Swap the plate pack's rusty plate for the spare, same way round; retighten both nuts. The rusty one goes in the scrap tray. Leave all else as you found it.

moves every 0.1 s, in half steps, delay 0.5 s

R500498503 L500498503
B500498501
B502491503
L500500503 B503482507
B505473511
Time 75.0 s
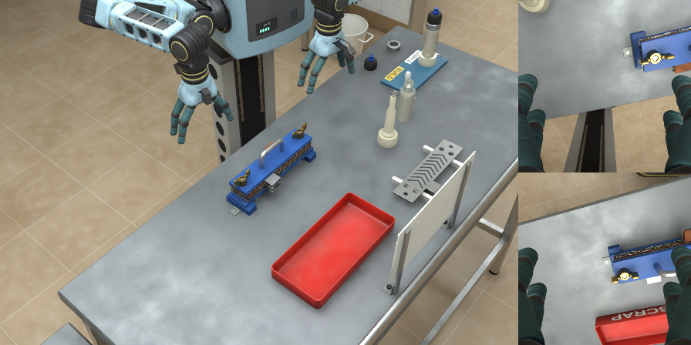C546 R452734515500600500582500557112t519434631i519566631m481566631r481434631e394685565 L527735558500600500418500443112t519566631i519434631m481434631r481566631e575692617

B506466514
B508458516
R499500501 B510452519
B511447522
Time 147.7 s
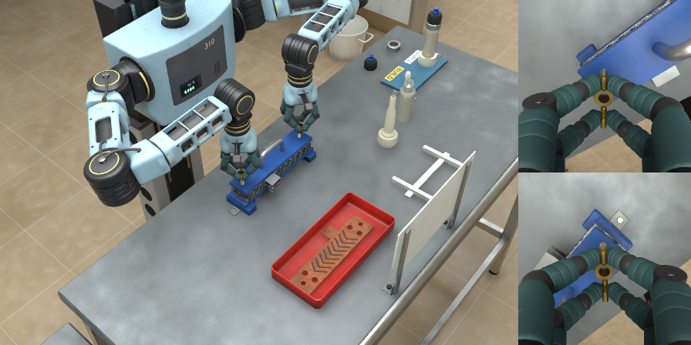C546 R474761502500600500400500498000t518491630i519507630m481509630r481492630e413718457 L510761544500600500402500478000t518507631i519491632m481491630r481507631e544706613

R499514501 L499514501
R499514501 L499514501
R499510501
hold
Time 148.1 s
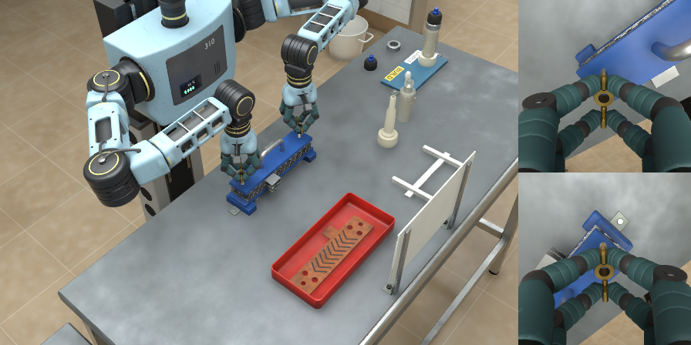C546 R474762502500600500400500498000t518491630i519507630m481509630r481492630e413718457 L510762544500600500402500478000t518507631i519491632m481491630r481507631e544706612

hold
hold
hold
R499502499499546499500 L499500501500546500500
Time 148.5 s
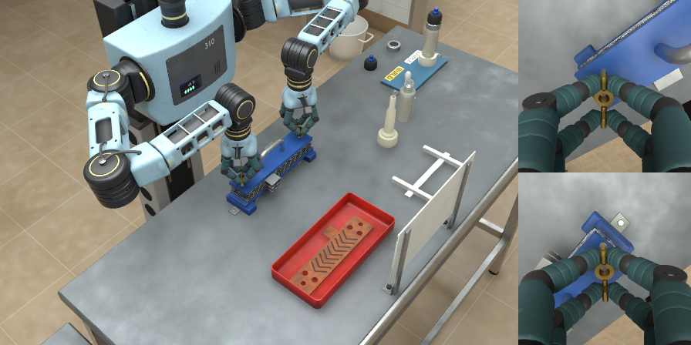C546 R474764502500600500400500498000t518491630i519507630m481509630r481492630e413719457 L510764544500600500402500478000t518507631i519491632m481491630r481507631e544707612

R499502499499594499500 L499500501500592500500
R499502499499632499500 L499500501500630500500e500506497
R499502499500646500500 L497502500500644500500
R499502499500650500500 L497502500500648500500
R499502499500644500500t500509496i500485492m500484492r500515492 L497502500500642500500t500489495i500519491m500516492r500485492
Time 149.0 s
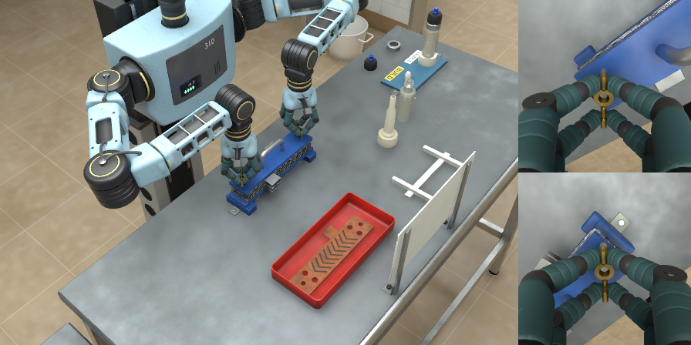C546 R474765502500600500400500499000t518491630i519507630m481509630r481492630e413719457 L510764544500600500402500479000t518507631i519491632m481491630r481507631e544707612

R499502499500606500500t500503499i500495498m500494498r500505498 L497502500500604500500t500496499i500507498m500506498r500495498
Rt500499500i500501500m500501500r500499500 L497502500500560500500t500501500i500499500m500499500r500501500
Rt500497500i500503500m500503500r500496500 Lt500503500i500497500m500497500r500503500
Rt500497500i500503500 L497502500t500505500i500495500m500495500r500504500
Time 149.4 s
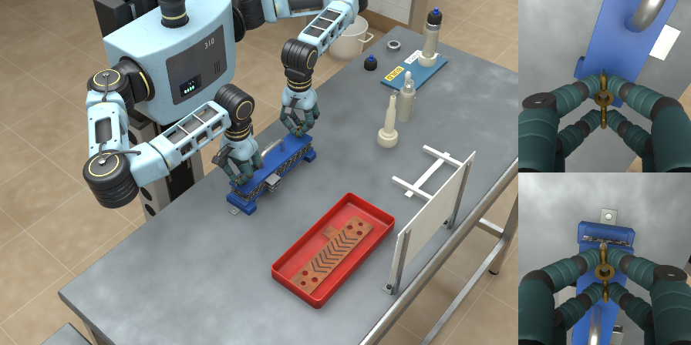C546 R474765502500600500428500570000t518491630i519507630m481509630r481492630e413719457 L510765544500600500416500554000t518507631i519491632m481491630r481507631e545709612

Lt500507500i500495499m500493500r500506500
Lt500505500m500497500
Li500499499r500503500
R499496501t500498500i500505500m500503499r500496500 L499496501t500503500i500498499m500498500r500503500
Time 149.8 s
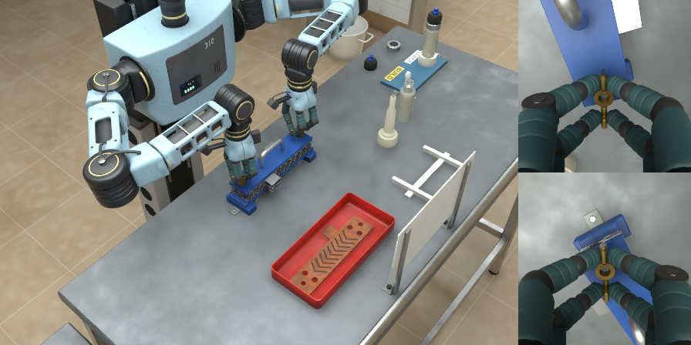C546 R474765502500600500466500594004t518489630i519510631m481512631r481491630e413719457 L510765544499600500448500585004t518509631i519488632m481490631r481510631e545710612

R499482501t500497501m500504500r500495501 L499482501
R499468501t500494501i500507500m500506500r500493501 L499468501t500504500i500496500m500496500r500504500
R496460501503492500500 L497460503500504503500
R494460500507482499500t500494500i500506500m500505500r500494500 L497462503498506507500t500505500i500495500m500495500r500505500
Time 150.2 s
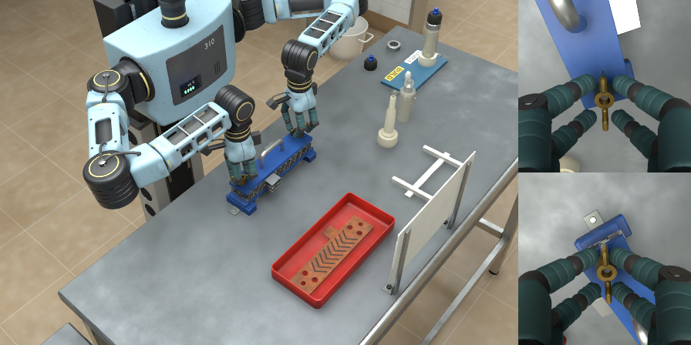C546 R474765502500600500467500594008t518487630i519512631m481513631r481489630e413719457 L510765544499600500449500586015t518515631i519484631m481485631r481515631e545710612

R490472498514464498500 L496472504496512514500
R486482496520448495500t500494500i500506500m500505500r500494500 L494482503495516521500t500505500i500495500m500494500r500505500
R482492495526434493500i500504500e455512492 L493490504493520528500i500496500r500504500
R481494493530426489500t500494500i500506500m500506500r500494500e449512495 L494492503490522531500t500505500i500495500m500494500r500505500
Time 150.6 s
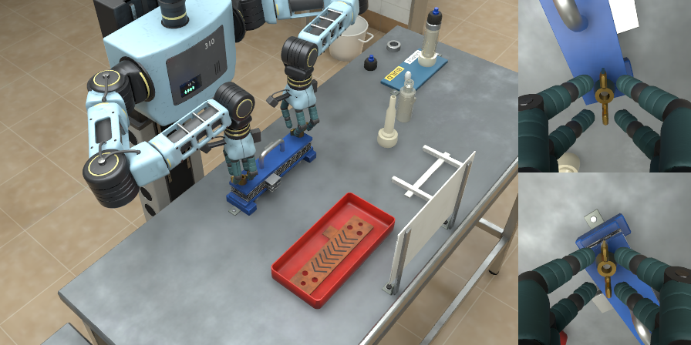C546 R474761502500600500466500594020t518482631i519518631m481518631r481483631e413718457 L510761544499600500449500586021t518519631i519481631m481482631r481519631e545709612

R479494492532422485500i500504500e449516497 L493494504490522531500i500496500m500496500r500504500
R478494493534420480500t500495500i500505500m500506500r500494500 L493494504490522531500t500505500i500495500m500495500r500505500e501518531
R478494493532422476500i500504500 L493494504487522530500i500496500r500504500
R481496493531422472500t500495500i500505500m500505500r500495500 L493496504487522530500t500505500i500494500m500495500r500506500
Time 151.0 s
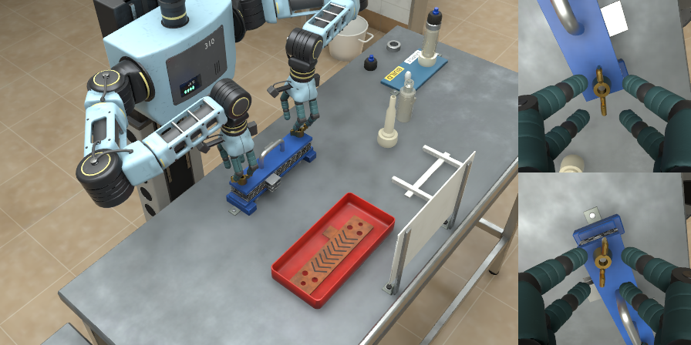C546 R472758501501600510444492582032t518476631i519524631m481523631r481477631e408718457 L509757544489599498456497590032t518524631i519476631m481476631r481524631e545710615

R481500493531426469500r500496500 L493502504486520529500i500496500r500504500
R482508495529432469500 L494512505486520529500
R486526496521450476500 L496528504489514521500
R486544499 L493542504
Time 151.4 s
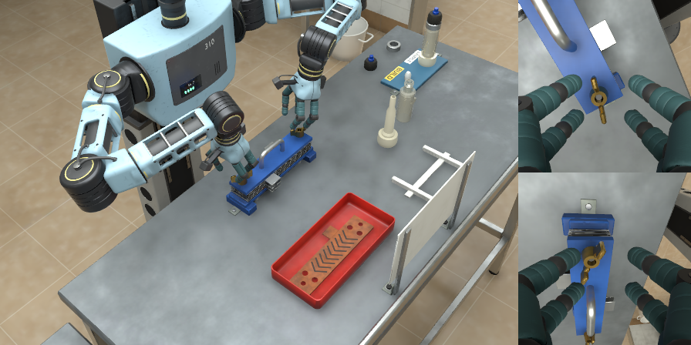C546 R469757501501596526417487554041t518471631i519528631m481528631r481472631e401720456 L508757544474596495467496594041t518529631i519472631m481472631r481528631e545713619

R468540510505486493500 L471538507497504506500
R451524523 L448524514
R452508549 L444508540
R472502568 L460502563
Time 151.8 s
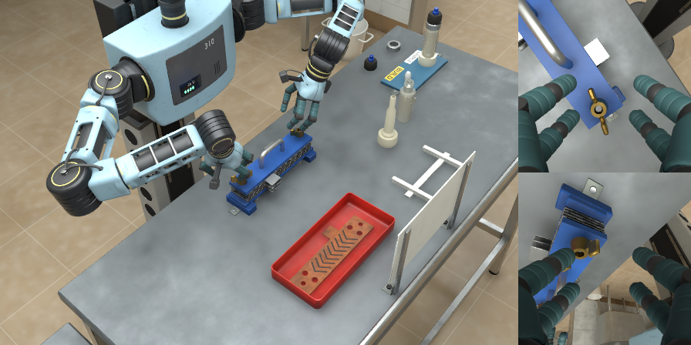C546 R466758500503589545401497511049t518467631i519532631m481532631r481468631e392725457 L506758545456589491479499598049t518533631i519468631m481468631r481532631e545717624

R510500574t500502500 L496500576
R545500565 L530500572
R570500533 L561500547m500504500e484494554
R578500497 L576502512m500506500
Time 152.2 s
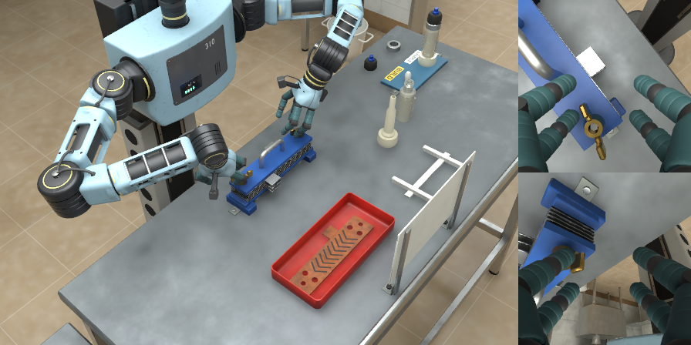C546 R462763501503588547400500505049t518467631i519532631m481532631r481467631e388726458 L502763546454588491481500598049t518533631i519468631m481467631r481532631e545720625

R563500459 L571502471
R538502431t500496500 L550502439m500503500
R495502423 L510500424
R455502433t500497500 L468500426m500498500
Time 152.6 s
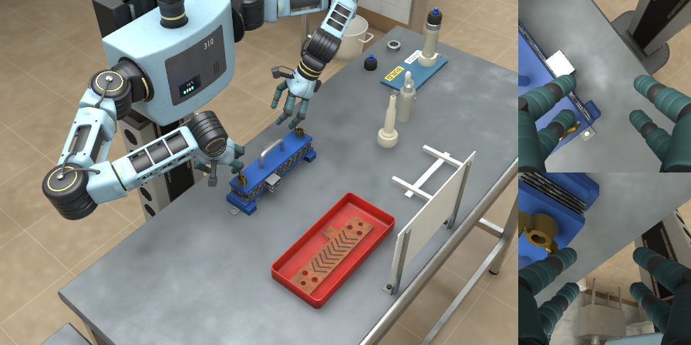C546 R463763511503589546400500505047t519469631i519532631m481532631r481467631e391727457 L501763556454588490481501598049t518533631i519468631m481463631r481532631e542720635

R427500466 L434498454m500496500
R416498503 L419498487m500494501
R433498542 L425498527m500493501
R458498567t501503500 L446500560m500495501e492494548
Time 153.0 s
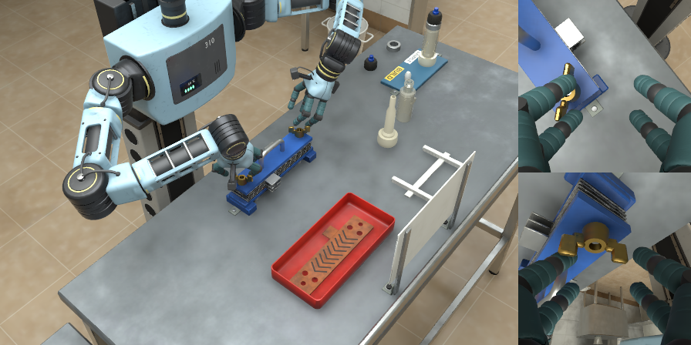C546 R473763506502588547400500505048t518468631i519532631m481532631r481467631e400728457 L512763552453588491481500598049t518533631i519468631m481472631r481532631e542720635

R497500578 L483500577
R535500571t500504500e567508491 L521500578
R563500543t500503500 L554500554m500503499
R579500507t500501501 L577502522m500505499
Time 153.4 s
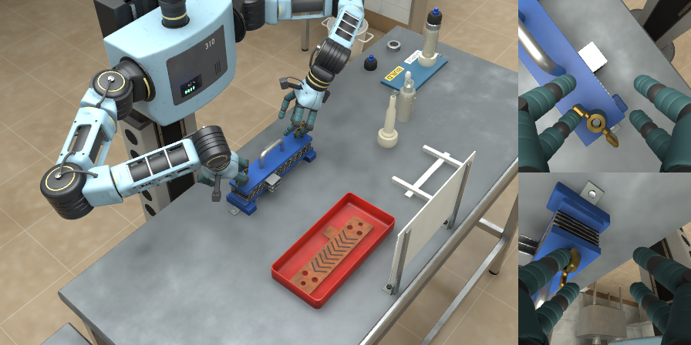C546 R463763500503588547400501505053t518464631i519532631m481532631r481467631e389727457 L503763545454588491481500598049t518533631i519468631m481468631r481532631e545720625

R568502468 L575502481m500506499
R547502439t499496501 L561502448m500505500
R507502424t499496500 L521502427m500502500
R471502426t499496500 L484500423
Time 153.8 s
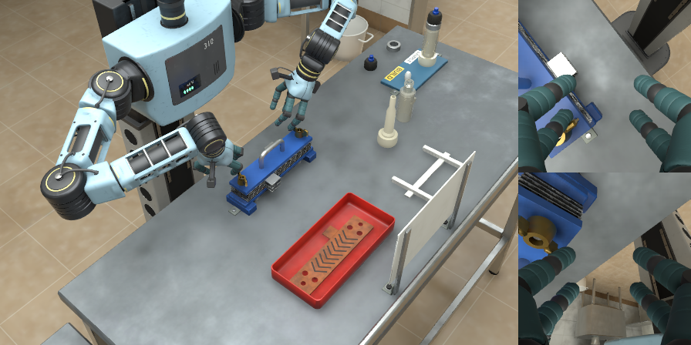C546 R463763512503589546400500505047t519470631i519532631m481532631r481467631e393727457 L501763557454588490481501598049t518533631i519468631m481461632r481532631e542719637

R460500450t500497500 L470498443m500497500
hold
Lm500494501
Rt501502499 Lm500494501
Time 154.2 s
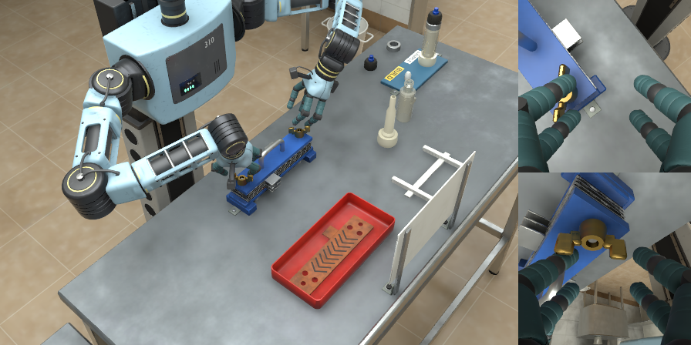C546 R473763507502588547400500505047t519469632i519532631m481532631r481467631e400728457 L511763553453588491481500598049t518533631i519468631m481470631r481532631e542720635

Rt501503499 Lm500496501
Lm500498500
R481498503t500503500 L481500503m500501500
R454498512t500503500 L453500505
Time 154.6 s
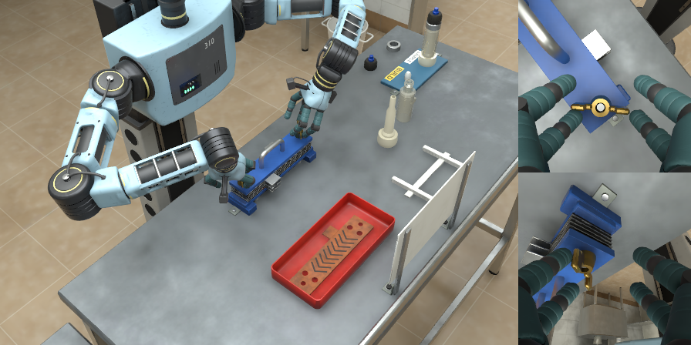C546 R468763499503588547400500505052t518464632i519532631m481532631r481467631e393727457 L508763544454588491481500598049t518533631i519468631m481469631r481532631e545720625

R438500529t500504500 L435500518
R442500555 L430500542e497492524
R469500573t499504500 L454500566m500502500
R507500580 L490500579
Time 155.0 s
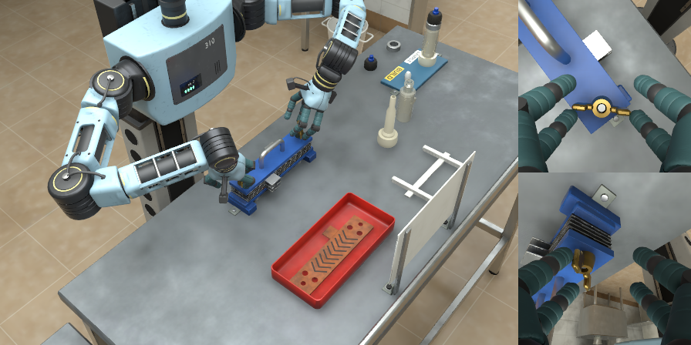C546 R468763499503588547400500505051t519465631i519532631m481532631r481467631e393727457 L508763544454588491481500598049t518533631i519468631m481466631r481532631e545720625

R543500563e571510490 L532500571
R572500535 L563500549m500504499
R577500495t500498500 L576502512m500505499
R566500459t500496500 L574502474m500505499
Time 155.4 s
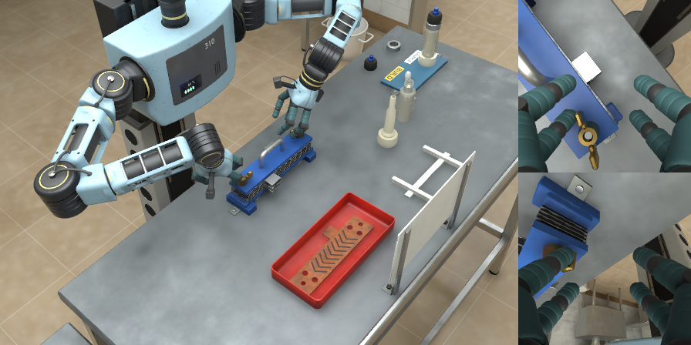C546 R459764505503589546400501506049t519467631i519532631m481532631r481467631e385726458 L499763549454589491481501598049t518533631i519468631m481465631r481532631e544719628

R536502432t500494500 L550502442
R497502422 L513502421
R457502434t500496500 L470500428m500498501
R427500464 L433498450m500496501
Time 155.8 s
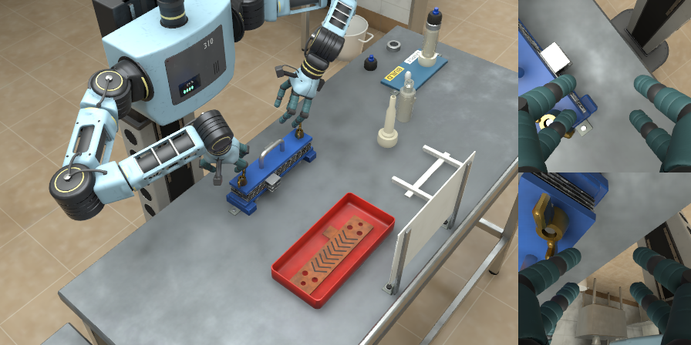C546 R466763512503589546400500505044t518473631i519532631m481532631r481467631e394728457 L503763557454588490481501598049t518533631i519468631m481466631r481532631e541719637

R419498503t500499500 L419498487m500494501
R429498540 L422498527m500493501e498494507
R460500566t500503501 L447500558m500495501
R496500579 L482500578
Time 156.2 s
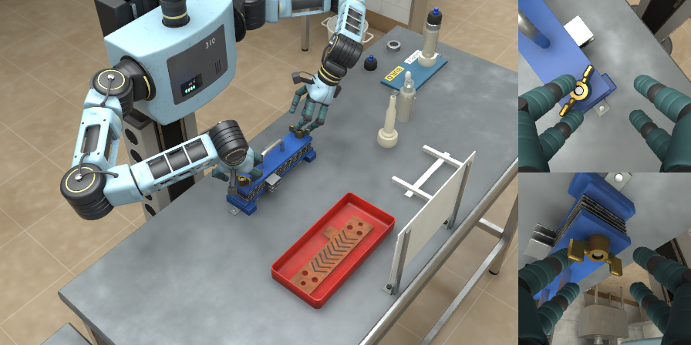C546 R471764501502588547400500505050t518466631i519532631m481532631r481467631e396728457 L511764548453588491481500598049t518533631i519468631m481473630r481532631e544720628

R533500570t500506500 L520500576
R566500546 L554500557m500503500
R576500507 L574502522m500505500
R572500470500500500500 L579502483m500507499
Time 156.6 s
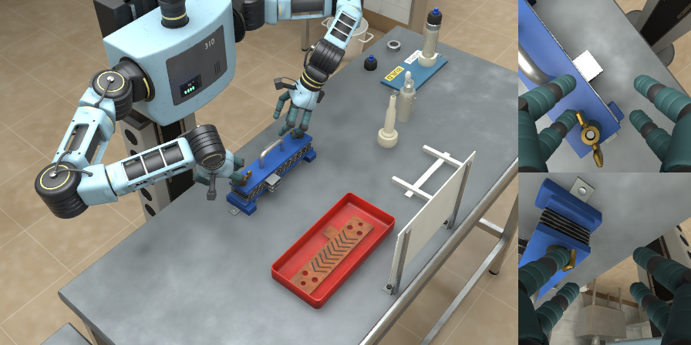C546 R460764504503589546400501506054t518462631i519532631m481532631r481467631e385726458 L499764548454589491481500598049t518533631i519468631m481464631r481532631e544720627

R545502443t500496501 L556502452
R505502428 L519502432m500502500
R478502439t501496500 L491500436
R472500460 L481498458m500498500
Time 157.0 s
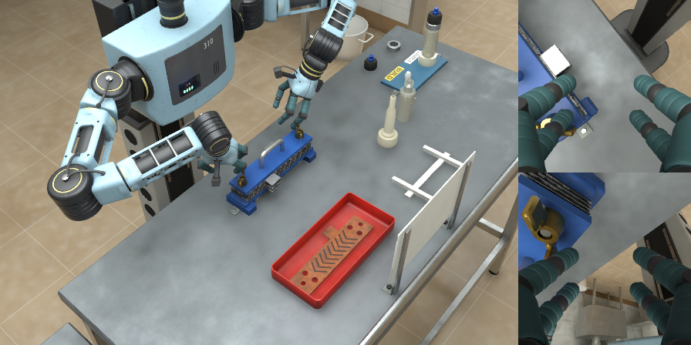C546 R466764512502589546400500505045t518471631i519532631m481532631r481467631e397729457 L504764558454588490481501598049t518533631i519468631m481464632r481532631e541720638

R480490483 L484484479500496497500m500495500e507486478
R492472497 L492460494503494497500m500493500
R499462501497500500500t500503500i500496500m500496500r500504500 L496452498509482495500t500497499i500504499m500501500r500496499
R501462501492500500500t499509499i500488498m500488498r500512498 L499462499517468492500t500494499i500509499m500508499r500491499
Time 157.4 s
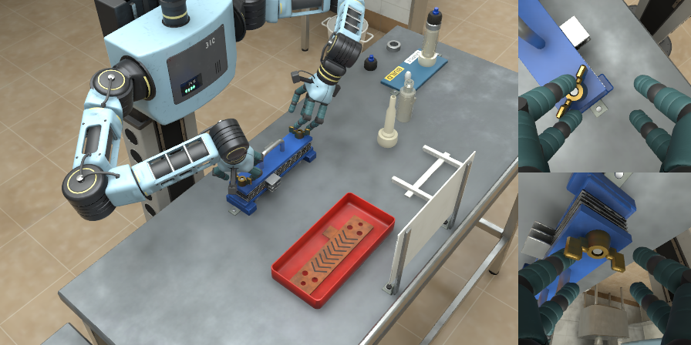C546 R472764504502588547400500505049t518467632i519532631m481532631r481467631e399729457 L511764551453588491481500598049t518533631i519468631m481471631r481532631e543721633

R503472503486498499500t499513498i500482496m500482496r500518496e521480497 L497482497525452489500t500490498i500515497m500517497r500485497
R504482504483498499500t500516497i500478494m500478494r500523494 L499494499528444486500t500486497i500521495m500522494r500479494
R505492506482498500500t500500501i500505502m500505502r500495502 L499498499528440486500t500499501i500501501m500499501r500499501
R505496506482498500500r500489503 L499500499526438484500t500504502i500492503m500490503r500508503
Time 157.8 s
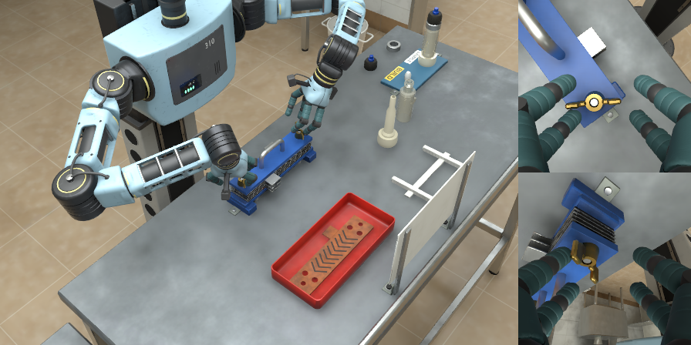C546 R469762501503589546400500505052t519465631i519532631m481532631r481467631e395728457 L509761547455589491479499598049t518533631i519468631m481469631r481532631e544719627

R505500506479496500500t500495502i500512504m500512504r500488504 L497500497525436486500t500505502i500490503m500489503r500510503
R505500506479496500500i500505501r500495501 L497500497523436484500
R504500504479496500500t500503499i500496499m500496499r500504499 L497500497521434484500t500498500i500504500m500503500r500496500e498474477
R505500506480498499500t500506499i500490498m500490498r500510498 L497500497519434483500t500493499i500511498m500510498r500489498
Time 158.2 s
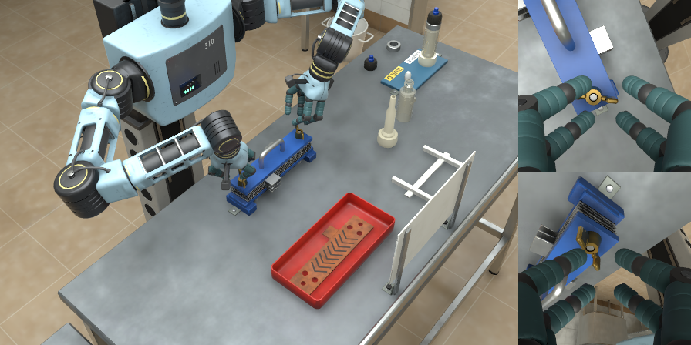C546 R470758501502592539400501504019t519479629i519514628m481514627r481486628e398725456 L509758546464593493451488586020t518521629i519485628m481486627r481515628e544715624

R505500506480498499500t500502499i500496499m500496499r500503499 L497498497518434484500t500498500i500502500m500502500r500498500
R505500506480498499500t500507499i500490498m500490498r500509498 L497498497516434482500t500493498i500509497m500509498r500491497
R505500506479496500500t500501500i500499500m500499500r500501500 L497500497515434484500t500499500i500501500m500500501r500499500
R506500503479496500500t500505499i500492498m500492498r500508498 L499500499514434482500t500494499i500509498m500508498r500491498
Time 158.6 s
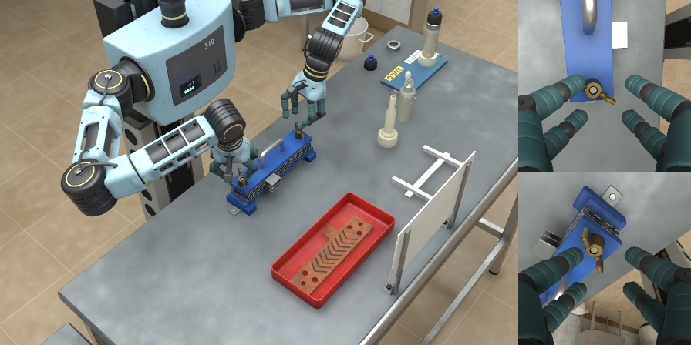C546 R471758501501596528400501502034t519475631i519525631m481525631r481475631e402723456 L510758545474596495423483561033t518525631i519476631m481476631r481524631e545712622

R504500504480496502500t500499501i500501501m500501501r500499501 L497500497511436482500t500501501i500499501m500499501r500501501
R505500506482498500500t500505499i500493498m500493498r500506499 L497500497508438482500t500495499i500507498m500508498r500494498e496474477
R505498506482498500500t500499500i500502501m500502501r500498501 L497500497507444483500t500500501i500499501m500499501r500501501
R505498506482498500500t500505498i500493498m500493498r500507498 L497500500504452486500t500495499i500506499m500506499r500494499
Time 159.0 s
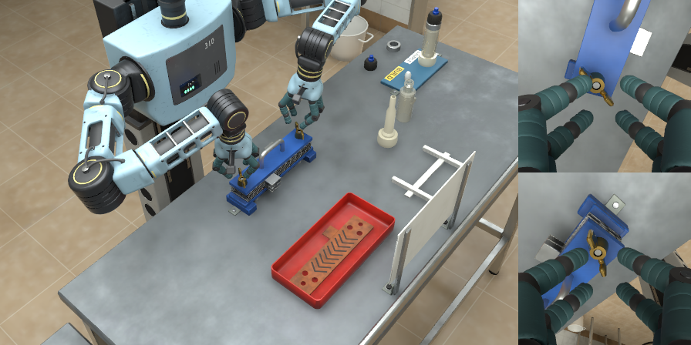C546 R472758501501599517400501501020t519481630i519516629m481516629r481483629e406722456 L510758545485599497405486527018t518519630i519484629m481484630r481516629e544708618

R504500504484498501500t500500501i500501501m500501501r500500501 L499500501503466489500t500501501i500495502m500495502r500505502
Rt500505499i500493498m500492498r500508498 L499498501
Rt500498502i500506502m500506502r500495502
Rm500506502
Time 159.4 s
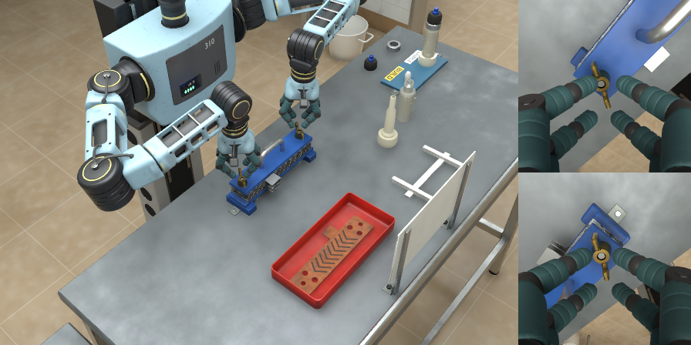C546 R473758502500600508400501499014t519483630i519513629m481513629r481486629e410721457 L510758544494600499400494496012t518516630i519488629m481487629r481513629e544705615

hold
hold
R497502503500486500500 L499508501499492501500
R497508503500472500500 L501516501499486501500
